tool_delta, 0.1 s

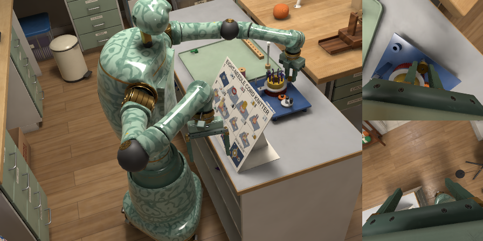R -24 958 860, 4 91 -41, -99 -1 -14, 110. L 376 1152 1475, 0 100 0, 66 0 -75, 27. Base. Camera 1241, -8 68 73, 99 12 0

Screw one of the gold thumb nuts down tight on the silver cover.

R500500500 L499499500500500558496 B500500500
